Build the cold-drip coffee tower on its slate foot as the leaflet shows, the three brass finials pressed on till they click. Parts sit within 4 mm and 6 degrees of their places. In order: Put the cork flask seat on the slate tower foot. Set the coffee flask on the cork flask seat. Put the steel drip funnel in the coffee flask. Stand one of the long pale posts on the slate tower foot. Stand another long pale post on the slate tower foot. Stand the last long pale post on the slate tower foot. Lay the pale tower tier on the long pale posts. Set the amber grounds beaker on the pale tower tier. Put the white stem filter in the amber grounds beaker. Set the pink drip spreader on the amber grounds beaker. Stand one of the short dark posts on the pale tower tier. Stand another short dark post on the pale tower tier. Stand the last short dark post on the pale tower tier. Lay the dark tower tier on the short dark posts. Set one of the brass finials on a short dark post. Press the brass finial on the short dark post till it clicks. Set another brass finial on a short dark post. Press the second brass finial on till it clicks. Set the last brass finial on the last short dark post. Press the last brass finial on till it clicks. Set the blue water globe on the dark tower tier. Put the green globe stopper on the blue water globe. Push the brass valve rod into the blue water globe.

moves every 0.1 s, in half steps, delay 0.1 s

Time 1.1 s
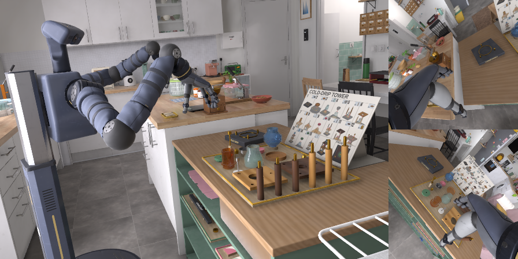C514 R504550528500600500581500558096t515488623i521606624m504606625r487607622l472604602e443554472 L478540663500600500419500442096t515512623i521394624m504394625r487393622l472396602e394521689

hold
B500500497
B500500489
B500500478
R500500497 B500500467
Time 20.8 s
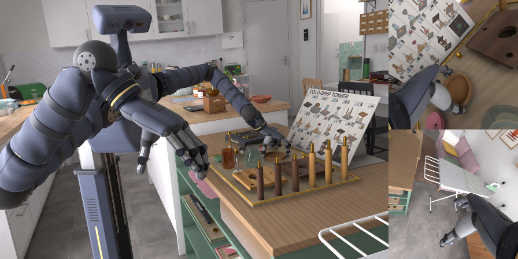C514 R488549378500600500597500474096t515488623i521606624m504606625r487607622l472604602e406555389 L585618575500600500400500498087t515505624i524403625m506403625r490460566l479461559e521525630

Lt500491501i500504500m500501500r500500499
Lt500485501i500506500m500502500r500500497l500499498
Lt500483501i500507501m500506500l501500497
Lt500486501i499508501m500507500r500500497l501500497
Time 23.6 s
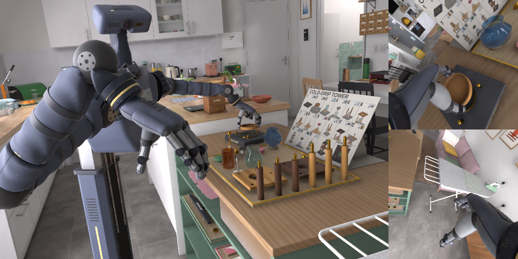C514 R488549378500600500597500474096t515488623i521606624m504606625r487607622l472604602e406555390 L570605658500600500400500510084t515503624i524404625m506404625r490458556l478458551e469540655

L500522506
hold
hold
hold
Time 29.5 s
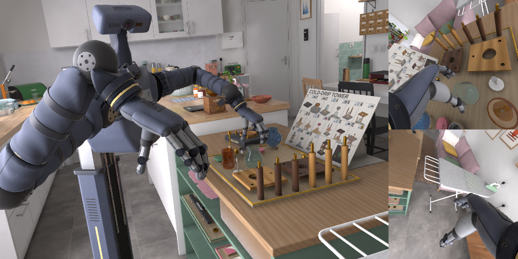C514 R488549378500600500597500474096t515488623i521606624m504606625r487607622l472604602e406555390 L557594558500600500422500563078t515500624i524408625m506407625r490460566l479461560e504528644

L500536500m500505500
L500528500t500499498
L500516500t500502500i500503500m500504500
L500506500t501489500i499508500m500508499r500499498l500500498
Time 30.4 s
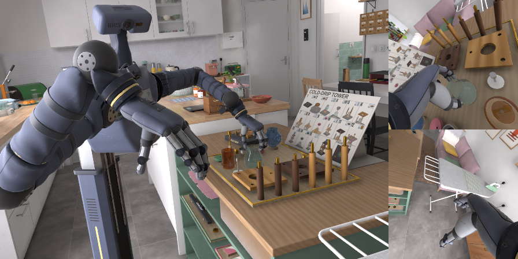C514 R488549378500600500597500474096t515488623i521606624m504606625r487607622l472604602e406555390 L557602558500600500422500563057t515488625i524417625m506416625r490460565l479461559e505530643

Lt500495500i500505500m500505500
Lt500495500i500505500m500505500
Lt500501500i500505500m500505500
Li500505500m500505500
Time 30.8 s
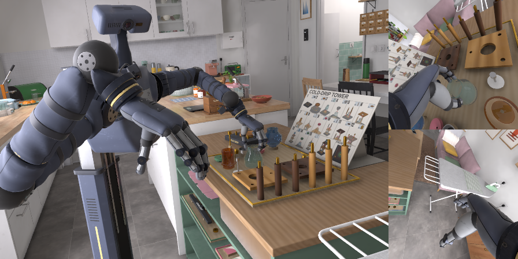C514 R488549378500600500597500474096t515488623i521606624m504606625r487607622l472604602e406555390 L557602558500600500422500563050t515486624i524421626m506421625r490460566l479461560e505530643

Lt500497500i500501500m500501500
Lt501488499i500502499m500502499r500500499l500500499
Lt501481498i499505499m500504499r500500497l501500497
Lt501481497i499508499m500507498
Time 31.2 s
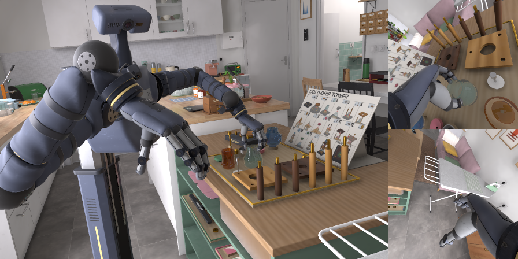C514 R488549378500600500597500474096t515488623i521606624m504606625r487607622l472604602e406555390 L557602558500600500422500563048t515486624i524423625m506424625r490460566l479461559e505530643

L500498500t501482497i499510499m500509498r500500497l501499497
L500488500i499511499m500510498r500500497l501500497
L500476503l500500498
L502460514500498500500r500500497l500500498
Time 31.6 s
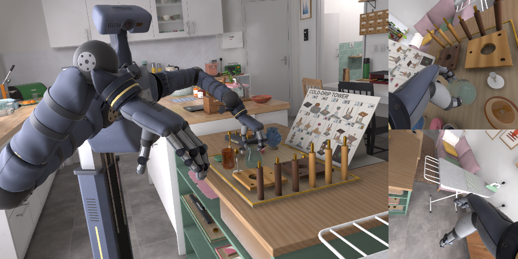C514 R488550378500600500597500474096t515488623i521606624m504606625r487607622l472604602e406555390 L557601558500600500422500563046t515484624i524423626m506424625r490460562l479460556e505530643

L504450533500496500500
L508448562500486500500r500499497l500499498
L510456583500476500500
L511466593500470500500
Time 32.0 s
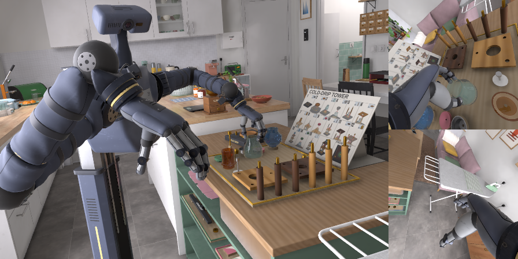C514 R488550378500600500597500474096t515488623i521606624m504606625r487607622l472604602e406555390 L558591565500600500419500558046t515484624i524424626m506424625r490460559l479460553e497530648

L511474593502466499500r499499499l500499498
L511482588502464499500
L512484582500464500500
L512486579501464502500r500499499e460516508
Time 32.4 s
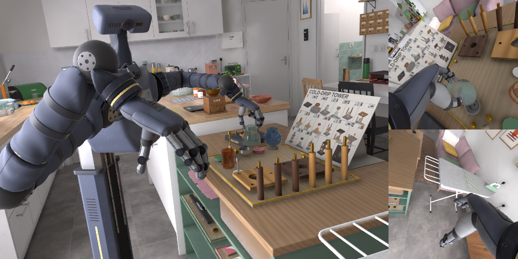C514 R488549378500600500597500474096t515488623i521606624m504606625r487607622l472604602e406555390 L561585585501600500407501537046t515484624i524424626m506424625r490458557l478459551e482533653

L510488578501464502500e470516505
L509490573500466500500e471514503
L509490573502466499500
L508492572502464499500
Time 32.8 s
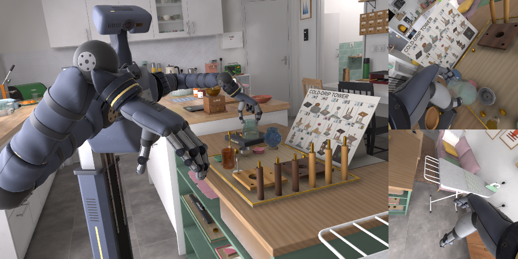C514 R488549378500600500597500474096t515488623i521606624m504606625r487607622l472604602e406555389 L563583602500600500401500511046t515484624i524424626m506424625r490458556l478459551e474536654

L509492573500464500500
L509492573500464500500
L511494575501464502500
L509496576501464502500e493506501
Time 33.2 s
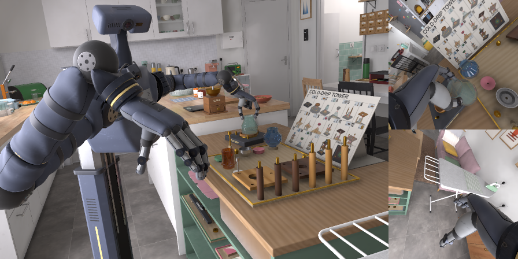C514 R488549378500600500597500474096t515488623i521606624m504606625r487607622l472604602e406555389 L565581618500600500401500484046t515484624i524424626m506424625r490458556l478459551e470537655

L510496578502466499500e494508500
L512498582502466499500e497504500
L512502589502464499500
L512510595500466500500
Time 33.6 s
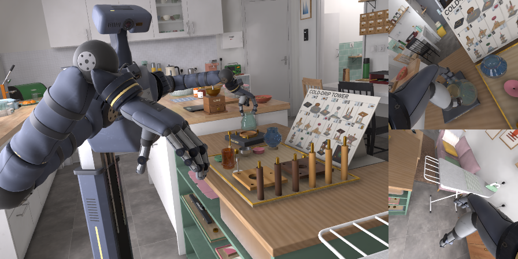C514 R488549378500600500597500474096t515488623i521606624m504606625r487607622l472604602e406555390 L567581636500600500409500458046t515484624i524424626m506424625r490458556l478459551e469538655

L512518595500470500500
L510528578502478499500
L507536557503486500500
L504532533
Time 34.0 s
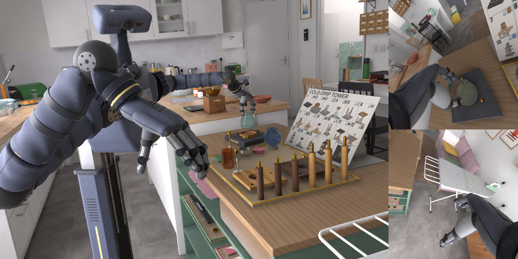C514 R488549378500600500597500474096t515488623i521606624m504606625r487607622l472604602e406555390 L569585655500600500421500439046t515484624i524424626m506424625r490458556l478459551e469537655

L500524513e504506499
L500512503
L500504500
L499500498
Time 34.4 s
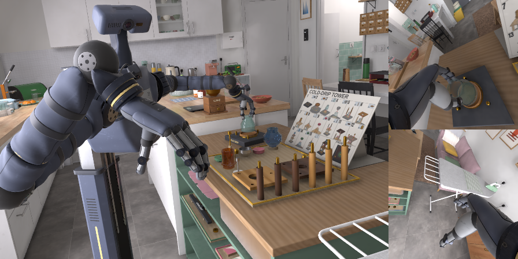C514 R488550378500600500597500474096t515488623i521606624m504606625r487607622l472604602e406555390 L570591660500600501422500437046t515484624i524424626m506424625r490458556l478459551e470537655

hold
hold
hold
hold
L500506500496500498500
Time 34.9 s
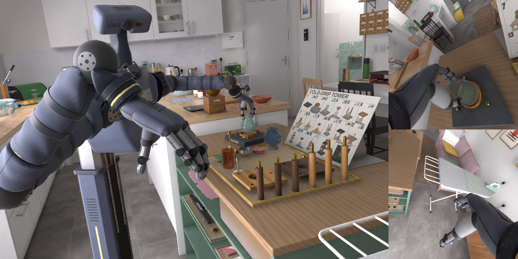C514 R488549378500600500597500474096t515488623i521606624m504606625r487607622l472604602e406555389 L570591660500600501422501437046t515484624i524424626m506424625r490458556l478459551e470537655

L498512501
L498518501496500498500
L500520500
L500516500500500500500
